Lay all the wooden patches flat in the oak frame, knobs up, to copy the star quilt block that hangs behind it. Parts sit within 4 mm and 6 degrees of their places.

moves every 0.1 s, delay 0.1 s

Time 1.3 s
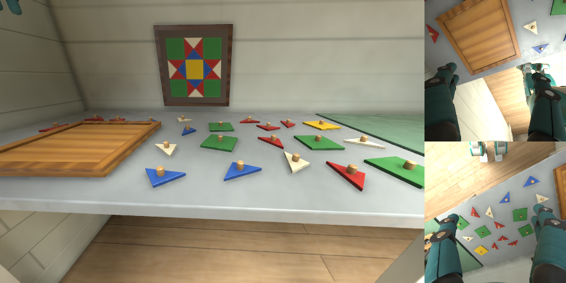C524 R522468292499600501410499544126t500425646i512574647m488574647e588422258 L420468329501600500590499456126t500575645i512426647m488426647e379424268

hold
R500496499e500510507 L500496500e501494497
R499488499501500499500e499520514 L500488499501500500500e501484495
R499483499e495521516 L500482499e500478495
R500484500e494517512 L500484500e500479498
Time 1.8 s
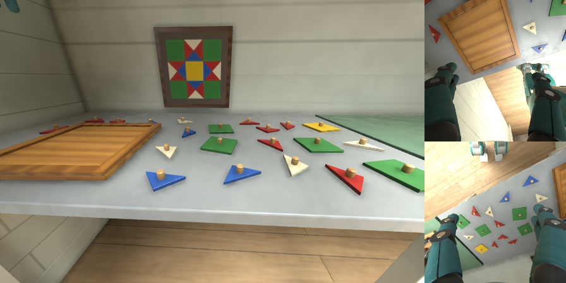C524 R521467291500600502410499544126t500425646i512574647m488574647e587433262 L419467328501600501590500456126t500575645i512426647m488426647e379423266

R500494501499500501500e494520510 L500493501499500500500e501486501
R500501502e496519508 L501501502e501494502
Re497511505
R500500500
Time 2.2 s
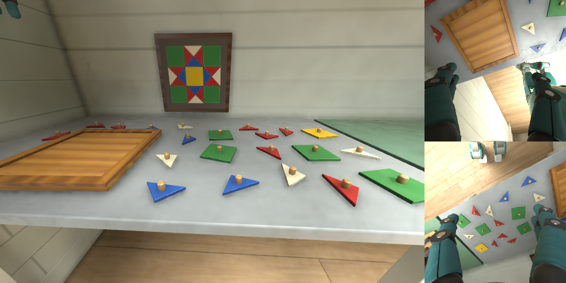C524 R521469292499600501410499544126t500425646i512574647m488574647e585443265 L420470329501600500590499456126t500575645i512426647m488426647e379422266

L499499499500500500500
hold
B502498504
B509493515
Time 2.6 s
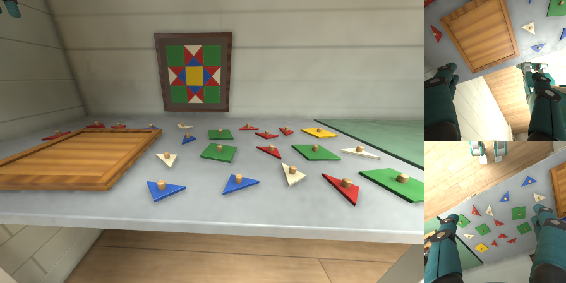C524 R521469292499600501410499544126t500425646i512574647m488574647e585443265 L419470329501600500590499456126t500575645i512426647m488426647e380422266

B518486530
B528480545
B535475556
B540471564
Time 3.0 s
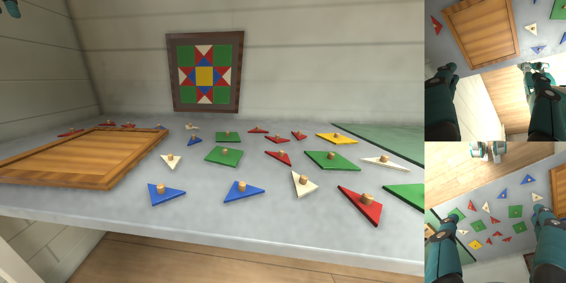C524 R522469291499600501410499544126t500425646i512574647m488574647e585443265 L419469329501600500590499456126t500575645i512426647m488426647e380422266

B542470566
B542471566
B539473562
B532477553
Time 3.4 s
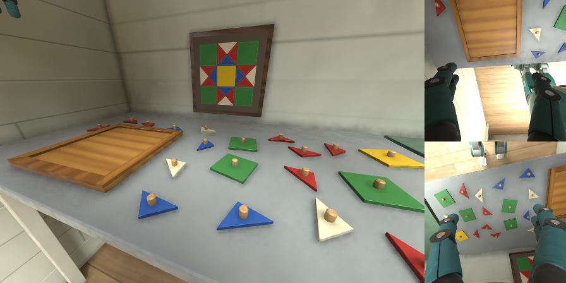C524 R522469292499600501410499544126t500425646i512574647m488574647e584443265 L419469329501600500590499456126t500575645i512426647m488426647e379422266

B524482540
B516489526
B506496511
hold
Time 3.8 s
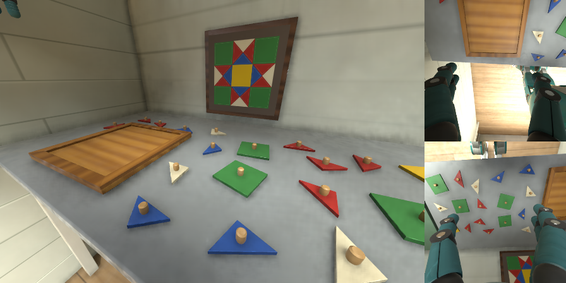C524 R522469292499600501410499544126t500425646i512574647m488574647e584443265 L419469329500600500590499456126t500575645i512426647m488426647e379422265

hold
hold
hold
hold
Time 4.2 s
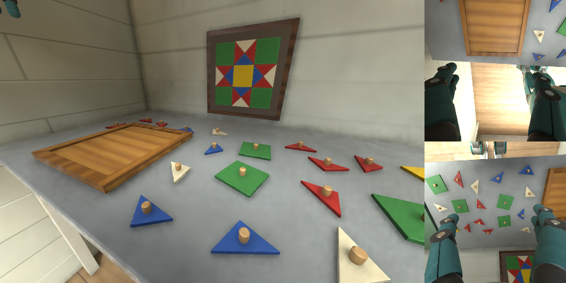C524 R521469291499600501410499544126t500425646i512574647m488574647e585443265 L419469329501600500590499456126t500575645i512426647m488426647e379422266

hold
hold
hold
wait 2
Le496508504
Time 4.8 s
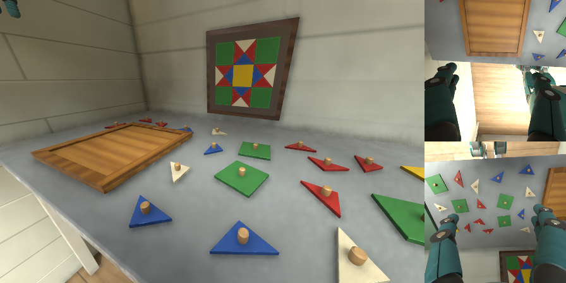C524 R522469292499600501410499544126t500425646i512574647m488574647e585443265 L419469329501600500590499456126t500575645i512426647m488426647e379422266

Le492515508
Le492516509
Le494515508
L500501500e495515508
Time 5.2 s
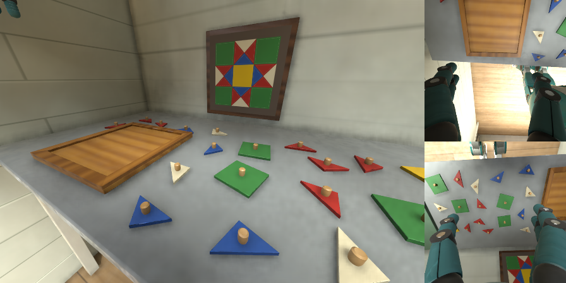C524 R521469291499600501410499544126t500425646i512574647m488574647e585443265 L419469329501600500590499456126t500575645i512426647m488426647e376429269

Le495514508
L499500500e496512507
Le497511507
Le497510506
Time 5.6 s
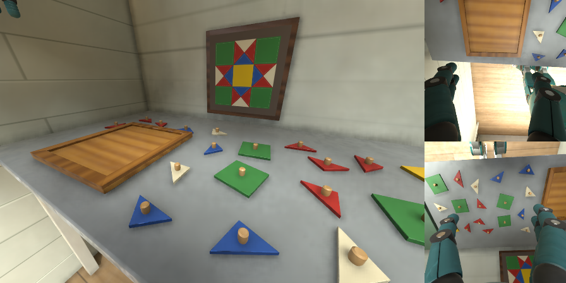C524 R522469292499600501410499544126t500425646i512574647m488574647e585443265 L419469329500600500590500456126t500575645i512426647m488426647e375434272

Le498509506
Le498509505
R509501496t500508500i500492500m500492500e510494493 L510502497500499500500t500492500i500509500m500509500
R526500488t500512500i500488500m500488500e527483479 L527504491t500488500i500512500m500512500
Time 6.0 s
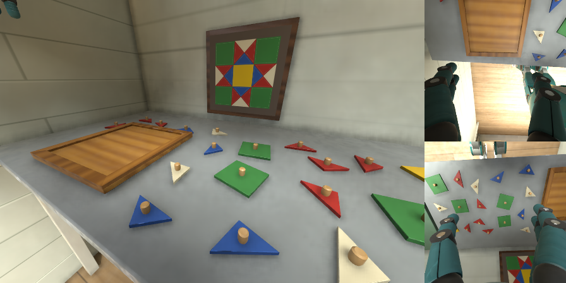C524 R522469291499600501410499544126t500425646i512573647m488573647e586442264 L420469328500600500590500456126t500575646i512426647m488426647e374437275

R541501480t500511500i500489500m500489500e543478464 L543507486500499500500t500489500i500511500m500511500
R551501475t500508499i500490499m500490499e549475452 L553509482500498500500t500491500i500511500m500511500
R555501474t500507500i500489500m500489500e546478444 L557511480500498499500t500493500i500511500m500511500
R558501472499500500500t500506500i500489500m500489500e544490443 L560512479500498499500t500494500i500511500m500511500
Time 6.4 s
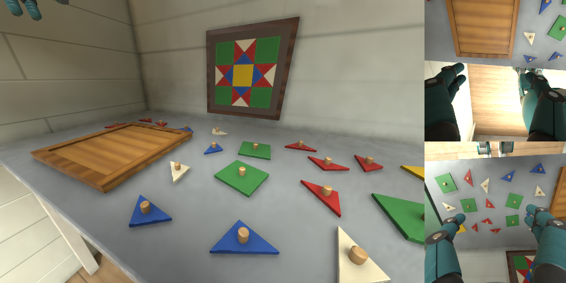C524 R540470283499600502410499544101t500439646i512558647m488558647e606432244 L439473322500600500591500458101t500560646i512442647m488442647e379438286

R558503472t500506500i500488500m500488500e540506447 L560514478499498500500t500494500i500511500m500511500
R560501472t500507500i500489500m500489500e535509445 L561514477499498500500t500494500i500511500m500511500
R559504472t500508500i500489500m500489500e529511443 L560517477499498499500t500493500i500511500m500511500e543502543
R559503471t500508500i500488500m500488500e523510441 L560517476500498499500t500492500i500511500m500511500
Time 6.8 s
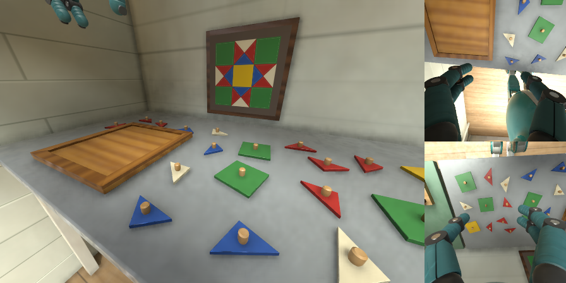C524 R566471271499600501410499544080t500447646i512544647m488544647e622435220 L465479312500600500592500461080t500553646i512456647m488456647e395440306

R559503471t500509500i500488500m500488500e517510441 L559517475500498499500t500491500i500512500m500512500
R559503472499500500500t500509500i500488500m500488500e511508441 L558518475500498499500t500491500i500512500m500512500
R559503472t500509500i500488500m500488500e505506443 L557519474500498499500t500491500i500512500m500512500
R559504471t500511500i500494500m500494500e500505445 L557520473500498499500t500490500i500506500m500506500
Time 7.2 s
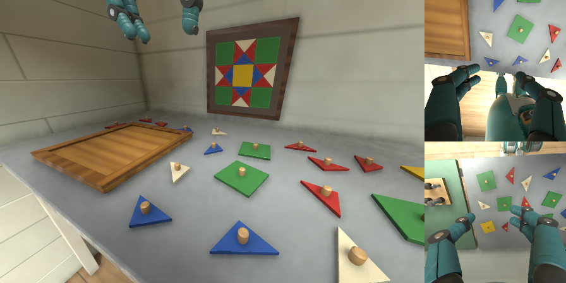C524 R592472258499600501410499544055t500458646i512530647m488530647e627439193 L491487301500600500593500463056t500542646i512469647m488469647e423441321

R558504472t500512500i500494500m500494500e495501450 L556520473500498500500t500489500i500506500m500506500
R558504472t500512500 L556522473499498500500t500488500
R560504472t500503499i500497499m500497499 L556522473500498499500t500497499i500503499m500503499
R559505472499500499500t500509497i500491498m500491498 L555523472500498499500t500490497i500509498m500509498
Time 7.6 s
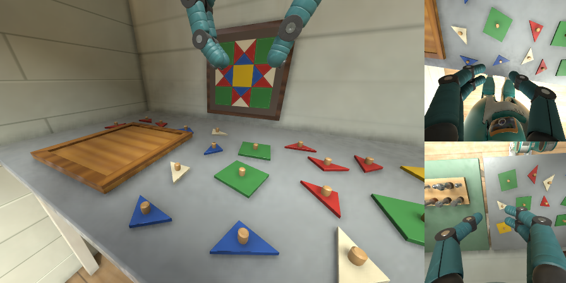C524 R618474246499600501410499544034t500472646i512523647m488523647e624439174 L515496289499600500594501466036t500529646i512476647m488476647e453444324

R557505472t500503499i500498499m500498499 L555524471500498499500t500497499i500502499m500502499
R554505474t500509498i500495499m500495499 L554525471500498499500t500490498i500505499m500505499
R548504477t500500501i500504501m500504501 L552525471500498499500t500499501i500497501m500497501e555510480
R542503480t500500501 L553526470t500498500i500501500m500501500
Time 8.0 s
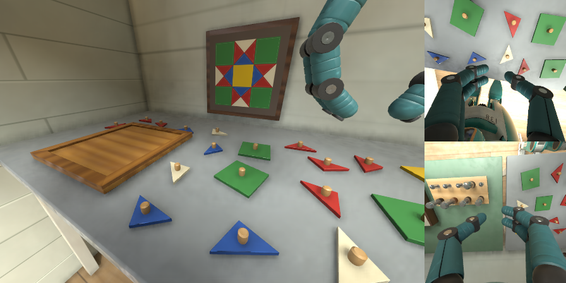C524 R642476234499600500410499544023t500478644i512518645m488518645e622439166 L539507276499600500595501469024t500522644i512481646m488481646e480449318

R529503486 L552527470500499499500t500502501i500496501m500496501
R513502494 L551528470500498499500t500501501
L550528470500498499500
L550529469500498499500
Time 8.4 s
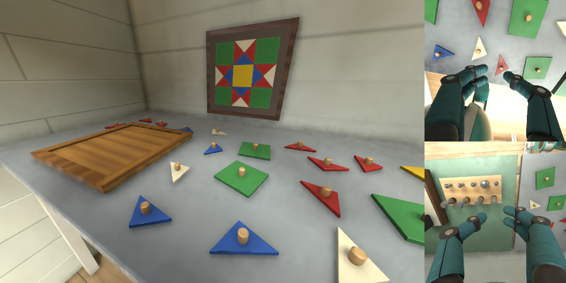C524 R652477230499600500410500544028t500477645i512522646m488522646e621439165 L561519262499600500596501472028t500523645i512478647m488478647e502456303

L549529470500498499500
L546527471500498498500
L541526474
L535523478500498499500
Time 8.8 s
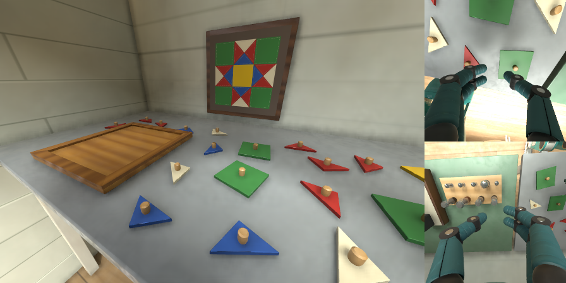C524 R652477230500600500410500544028t500477645i512522647m488522647e621439165 L582531249499600500597501474029t500524646i512478647m488478647e518465282

L524515485
L511506494
L503501500
hold
